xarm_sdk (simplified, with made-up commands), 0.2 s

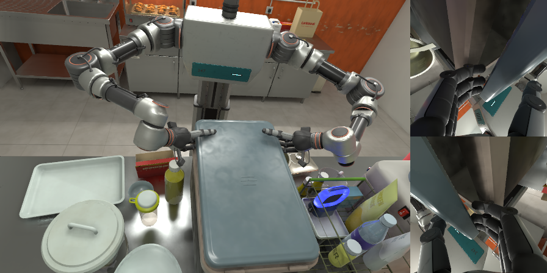R 457 -79 356, -58 60 -55, -7 -71 -70, 51, tips 0 -76 145, 23 -2 139, 0 -7 135, -23 -1 141. L 421 223 356, -42 -72 -55, 24 -67 70, 75, tips 0 98 131, 23 2 139, 0 5 136, -23 2 139. Base. Camera 1076 -89 965, -72 5 -69, -4 99 11
right.set_servo_cartesian([456.5, -78.9, 356.2, -127.9, 27.1, 24.3])
right.set_gripper_position(346)
right.move_thumb(0.0, -76.1, 144.7)
right.move_index(23.0, -2.3, 138.6)
right.move_middle(0.0, -7.1, 135.0)
right.move_ring(-23.0, -1.4, 141.0)
left.set_servo_cartesian([421.0, 223.5, 355.6, 128.1, 27.1, -10.7])
left.set_gripper_position(508)
left.move_thumb(0.0, 97.8, 131.2)
left.move_index(23.0, 2.4, 139.3)
left.move_middle(0.0, 4.7, 136.2)
left.move_ring(-23.0, 1.9, 139.2)
base.move(0.0, 0.0, 0.0)

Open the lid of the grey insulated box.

right.set_servo_cartesian([455.9, -80.2, 362.2, -126.0, 22.5, 32.1])
right.set_gripper_position(381)
right.move_thumb(0.0, -75.3, 145.1)
right.move_index(23.0, -2.1, 138.6)
right.move_middle(0.0, -0.1, 141.0)
right.move_ring(-23.0, -9.4, 137.0)
left.set_servo_cartesian([420.6, 220.6, 361.6, 126.2, 22.7, -18.5])
left.set_gripper_position(516)
left.move_thumb(0.0, 97.5, 130.7)
left.move_index(23.0, 2.7, 139.1)
left.move_middle(0.0, 3.6, 139.3)
left.move_ring(-23.0, 8.9, 135.2)
